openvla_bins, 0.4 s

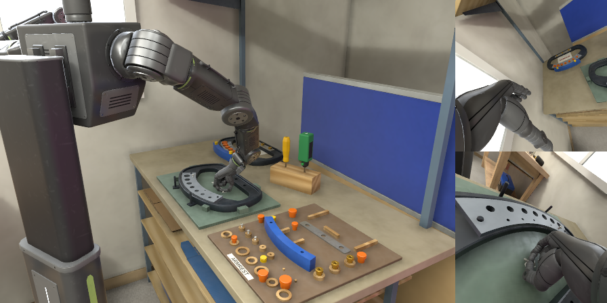R -16 157 1359, 2 94 33, -94 -10 33, 0, tips 15 32 90, 16 44 91, 6 36 56, -8 34 51, -18 33 46. L -520 -347 1383, 3 94 33, -54 30 -79, 81, tips 13 10 103, 18 -89 104, 3 -90 105, -11 -90 102, -24 -88 86. Base. Camera 609, -2 -94 -33

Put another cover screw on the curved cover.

127 120 126 128 128 128 1 128 128 128 128 128 128 128 129 127 128 129 127 128 129 127 128 128 128 128 128 128 255 128 128 128 128 128 128 128 128 128 128 128 128 128 128 128 128 128 128
